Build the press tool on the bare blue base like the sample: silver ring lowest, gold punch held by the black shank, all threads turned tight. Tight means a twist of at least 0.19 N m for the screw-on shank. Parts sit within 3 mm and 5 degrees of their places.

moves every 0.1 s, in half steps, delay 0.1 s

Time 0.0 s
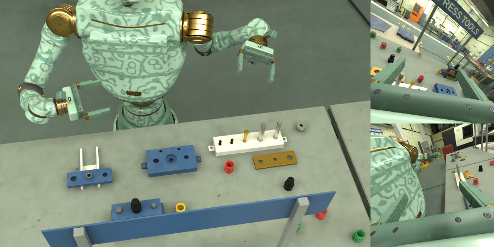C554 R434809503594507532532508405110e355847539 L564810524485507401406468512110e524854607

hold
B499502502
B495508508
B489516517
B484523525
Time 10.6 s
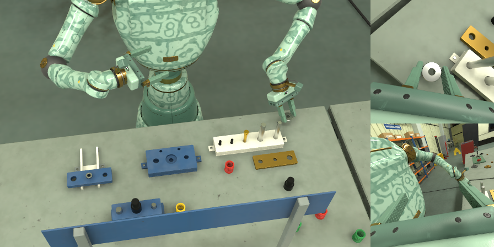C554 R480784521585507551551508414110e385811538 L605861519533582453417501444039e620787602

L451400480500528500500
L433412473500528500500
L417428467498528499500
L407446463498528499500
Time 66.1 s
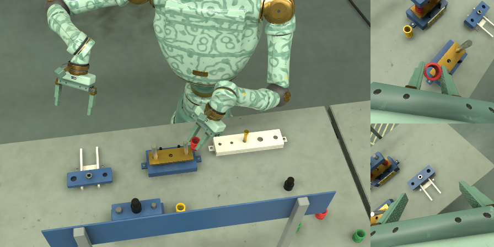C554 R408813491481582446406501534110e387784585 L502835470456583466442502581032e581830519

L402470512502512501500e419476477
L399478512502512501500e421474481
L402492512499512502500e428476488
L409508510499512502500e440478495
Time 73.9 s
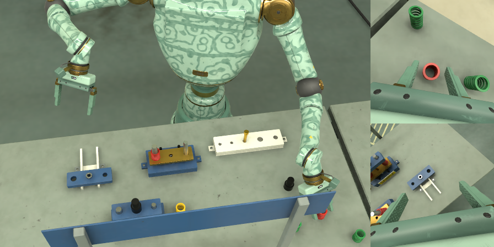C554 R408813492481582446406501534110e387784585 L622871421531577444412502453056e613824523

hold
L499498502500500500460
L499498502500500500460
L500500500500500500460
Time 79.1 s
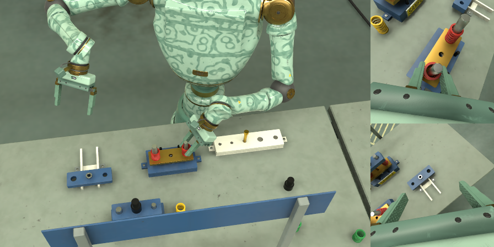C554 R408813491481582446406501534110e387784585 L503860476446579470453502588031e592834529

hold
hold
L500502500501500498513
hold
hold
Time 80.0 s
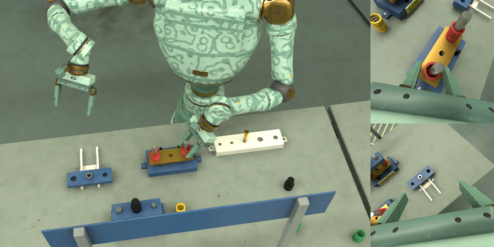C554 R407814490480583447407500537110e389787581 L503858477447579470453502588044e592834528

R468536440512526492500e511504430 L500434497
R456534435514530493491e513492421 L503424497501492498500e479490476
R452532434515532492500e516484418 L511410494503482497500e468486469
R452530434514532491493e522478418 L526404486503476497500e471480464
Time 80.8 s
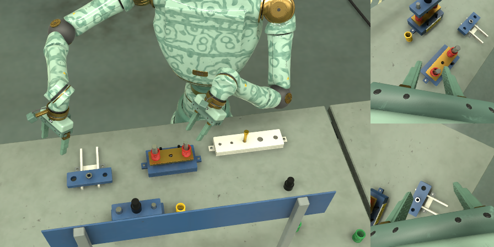C554 R390829462476594477431500572087e400781545 L514823471458581460432501574044e588825513

R485544444508530488500e572486406 L560456471503480497500
R506546460506528490500e577498419 L541466480503486497500
R539550489506530487500 L521480492
R568550514506530487500
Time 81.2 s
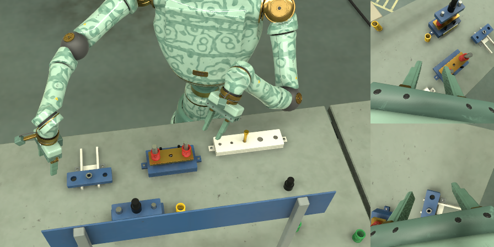C554 R389839451481598488448500586080e415780529 L525814465465583456423501564044e593819508

R578546529508530485500
R580542533506532484500
R580542530505532483500
R575542524505528483500
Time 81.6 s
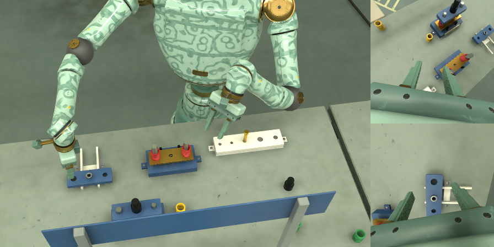C554 R408850458492600497473501596080e413786532 L525814465465583456423501564044e593819507

R557542508503524484500
R538536496502518489500
R517520496
hold
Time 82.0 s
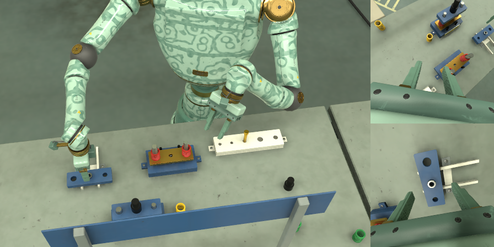C554 R416857459500600500486500599080e417791531 L525814465465583456423501564044e593819507

hold
hold
hold
R500498500500502500500
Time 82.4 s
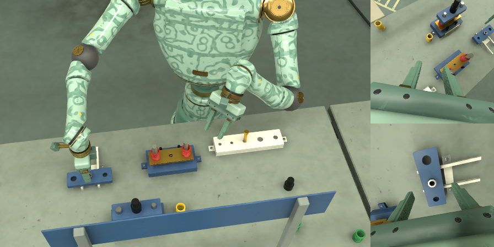C554 R416857459500600500485500599080e417791531 L525814465465583456423501564044e593819507

hold
hold
R499520502
R499542502
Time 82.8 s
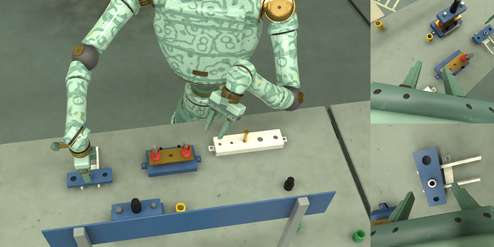C554 R416860459500600500486500599080e418791530 L525814465465583456423501564044e593819507

R500552500498500499500
R498550499
R500544500
R500536500
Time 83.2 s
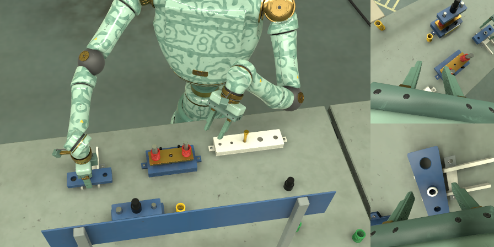C554 R416870458501600499486501599080e423796529 L525814465465583456423501564044e593819507

R500520500
hold
hold
R499498502500500500460
R500500500500500500460
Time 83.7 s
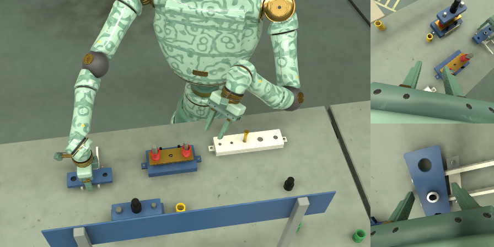C554 R416873458501600499486501599080e425796528 L525814465465583456423501564044e593819507

R502500501500500500460
R502498501500500500490
R502498501500500500490
R502498501500500500490
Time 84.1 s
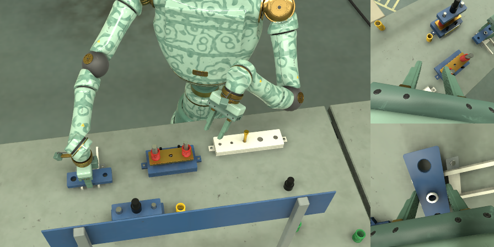C554 R416873459501600499486501599056e425797528 L525814465465583456423501564044e593819507

hold
hold
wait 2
R503472500
R506442500
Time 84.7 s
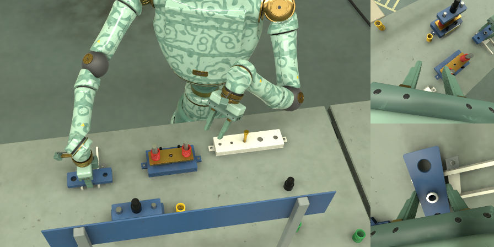C554 R416872459501600500486500599056e424796529 L525814465465583456423501564044e593819507

R520412499
R540394503
R563396504
R575410505
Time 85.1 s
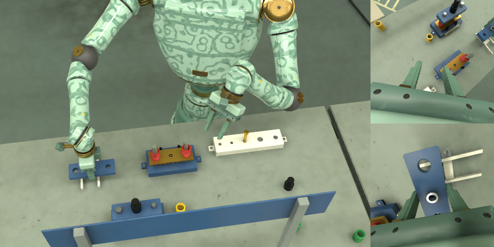C554 R424853459501600499486501599056e415789532 L525814465465583456423501564044e593819507

R587424504
R591432505
R600440505498498499500
R601448506
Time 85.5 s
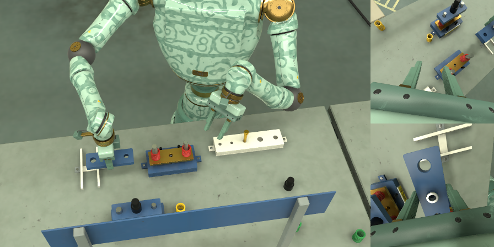C554 R443840461501600499486501599056e416785529 L525814465465583456423501564044e593819507

R605456505
R605466507
R608478507
R601492506e546490469
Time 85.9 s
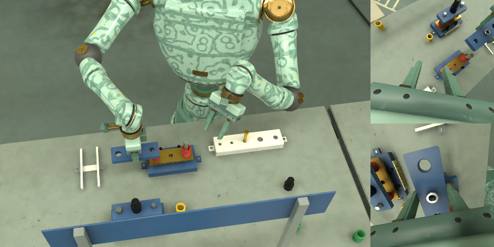C554 R468835462501600499486501599056e424784523 L525814465465583456423501564044e593819507

R578512505e540498476
R550526504e530512487
R523518504e515512495
R506500502e504502498
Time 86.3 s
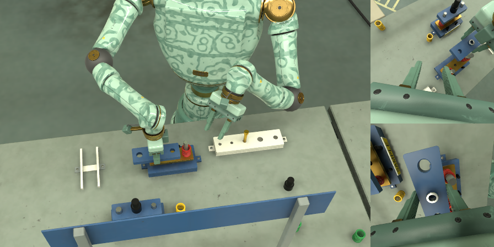C554 R478840463501600499486501599056e431786520 L525814465465583456423501564044e593819507

Re498496499
hold
hold
R517494523
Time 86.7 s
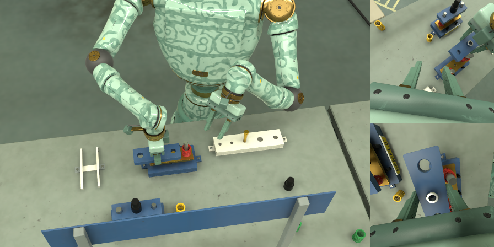C554 R478840463501600499486501599056e431786520 L525814465465583456423501564044e593819507

R534496546502498501500
R548496564
R551498563e496500502
R535508544e499500502
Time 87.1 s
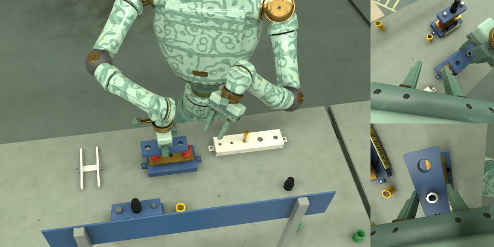C554 R487841476500600499485501599056e430787521 L525814465465583456423501564044e593819507

R516516522e502506501
R505518507e503510503
R500514503e503510503
R502504501e502504501
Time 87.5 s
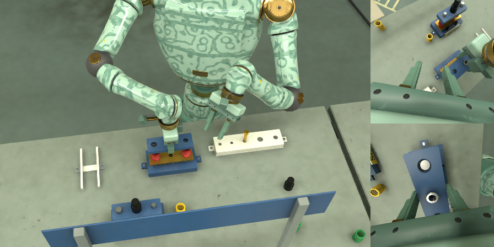C554 R488846477501600500485500599056e431790522 L525814465465583456423501564044e593819507

R502496501e498496499
hold
hold
hold
hold
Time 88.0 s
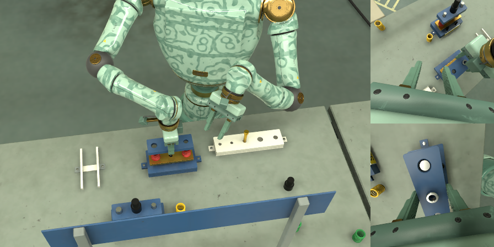C554 R488846477501600500485500599056e431790522 L525814465465583456423501564044e593819507

R500492503
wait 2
R502506501
R503520500500502500500
R504522501
R503514500
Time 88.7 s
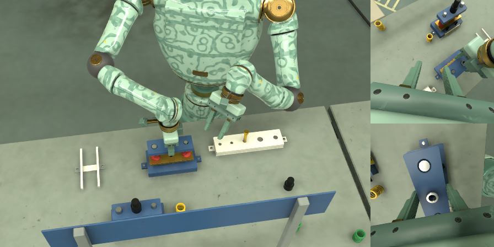C554 R489850477501600500486500599056e432792522 L525814465465583456423501564044e593819507

R502504501
hold
hold
hold
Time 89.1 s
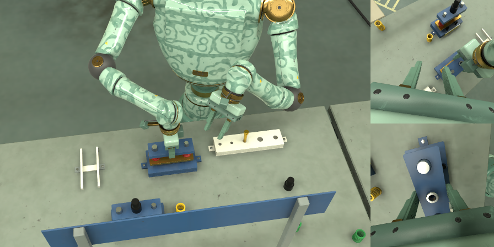C554 R489852476501600500486500599056e432793522 L525814465465583456423501564044e593819507

R500500503500500500513 L528506495500492500500
R500496503 L559516488500484500500
R502476501 L582522482499478502500e552518535
R503452500500496500500 L592526477500474500500e555520543
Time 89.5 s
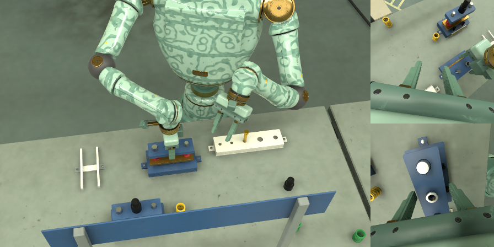C554 R489850477501600500486501599069e432792522 L536817463469583453417501556044e600821512

R516452506498478496500 L598528477500472500500e560514544
R535462512495456490500 L598528477498474499500e560510547
R549472517492442491500 L599528478498474499500e555508546
R558480519491436489492 L599528478500472500500e550506546
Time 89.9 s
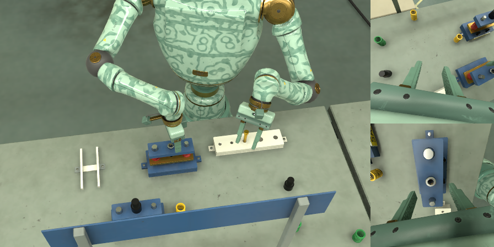C554 R496841479506600497458505591069e431787520 L557823458479582447408501538044e613824522

R561486519489436488500 L599530478500472500500e545504545
R562488517486436488487 L599528478498474499500e543500545
R564490519484434488500 L599528478498474499500e537498543
R565492520482434490493 L596526478501474498500e531498538
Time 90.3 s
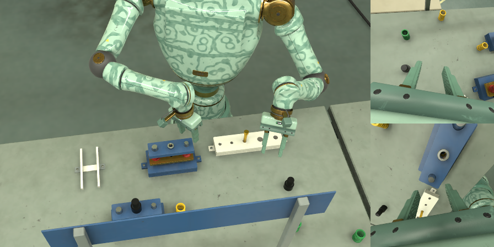C554 R509838483517598493421518559055e434787519 L579829453490582443402501520044e622824532

R562494520481436491500 L581522483500478500500e522498530
R562496520480438490493 L562518488498482499500e516500522
R562498520478438491500 L534510492e506500511
R562498520477438493500
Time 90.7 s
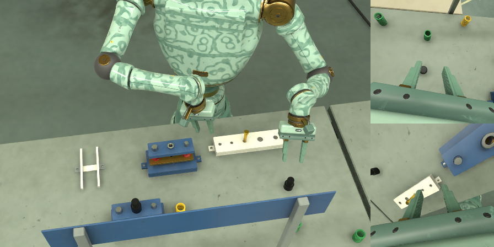C554 R523838487528595488405529512041e439788517 L593833450497582442400502507044e626824537

R561498519474438493500
R564500519473438495500
R564504519470440495500
R562506517470440495497
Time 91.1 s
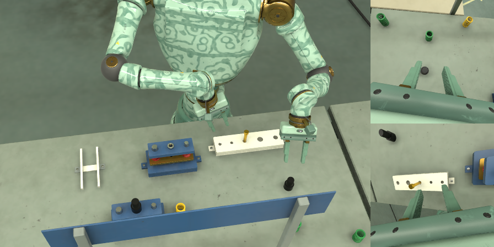C554 R537838491537591484412529462041e445788516 L593833450498582442400502507044e626824537

R561508519469440496500
R561512519466442497500
R558518519463444497500
R552524516464446498500
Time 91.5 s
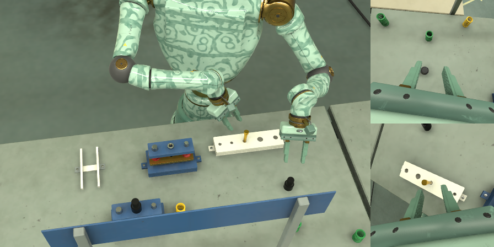C554 R550841495547586480439516422038e452789515 L593833450498582442400502507044e625824537

R538528512469454499500
R522528509474464499500
R509518505486480498500
hold
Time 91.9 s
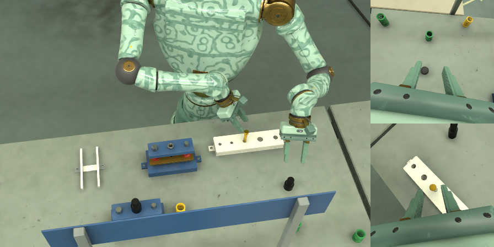C554 R556847497554582478463500407038e455791515 L593833450497582442400502507044e625824537

R500500500500500500500
R500500500
R501502498
R512514495
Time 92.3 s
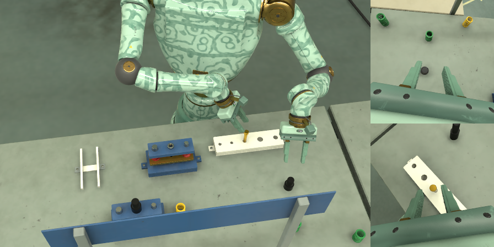C554 R556847497553582478463500407038e455791515 L593833450497582442400502507044e625824537

R524526491
R521532492
R512530495
R504518498
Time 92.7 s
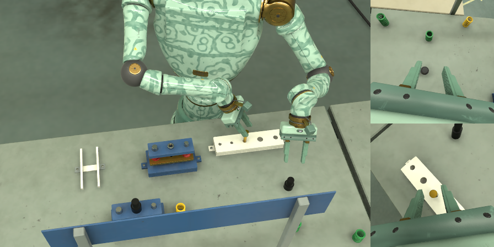C554 R560853495553582478463500407038e460795516 L593833450497582442400502507044e625824537

hold
hold
R500498500500502500463
hold
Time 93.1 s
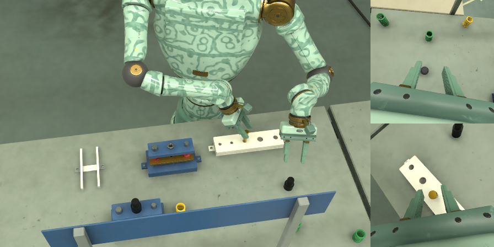C554 R560854495553582478462500407023e460796517 L593833450497582442400502507044e625824537

R500500503
hold
hold
hold
R500474500
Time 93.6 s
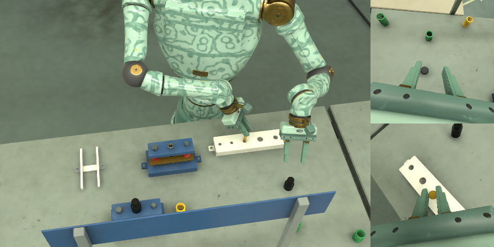C554 R560854495553582478462500408017e460796517 L593833450497582442400502507044e625824537

R497448500
R484434497500504500500
R468428491500510500500
R445430484500516500500
